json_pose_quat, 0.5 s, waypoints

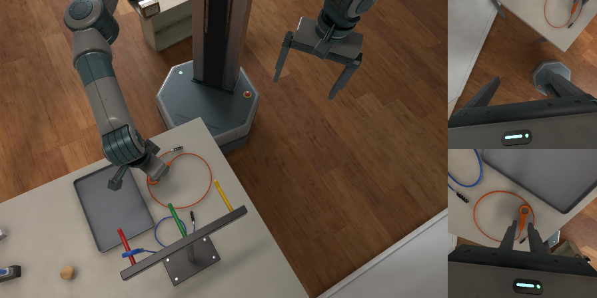R 688 81 40, -25 9 -97, -33 -94 0, 30. L 451 388 297, 0 0 -100, 0 -100 0, 128. Camera 969 312 889, -43 -8 -90, -32 94 7
{"right": {"position": [0.688, 0.081, 0.040], "rotation": [0.022, -0.977, 0.167, 0.129], "gripper": 0.030}, "left": {"position": [0.451, 0.388, 0.297], "rotation": [0.001, 1.000, 0.000, -0.001], "gripper": 0.128}}

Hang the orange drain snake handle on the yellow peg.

{"right": {"position": [0.682, 0.084, 0.014], "rotation": [0.022, -0.976, 0.172, 0.130]}, "left": {"rotation": [0.001, 1.000, 0.000, 0.000]}}
